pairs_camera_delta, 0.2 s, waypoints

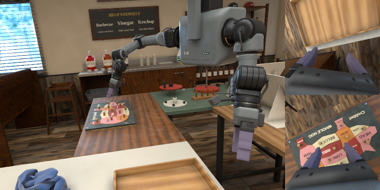R -225 -4 1374, -36 89 28, 12 -26 96, 75. L 272 158 549, -15 99 -4, 31 9 95, 94. Base. Camera 487, -7 -96 -26

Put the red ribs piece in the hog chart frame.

R: position x=-1 y=-7 z=-2 rotation rx=+0.4 ry=+0.2 rz=-0.2 grip=+19 | L: position x=+1 y=+0 z=+0 rotation rx=+0.0 ry=+0.0 rz=-0.1 | base forward=+0 left=+0 turn_left=+0.0
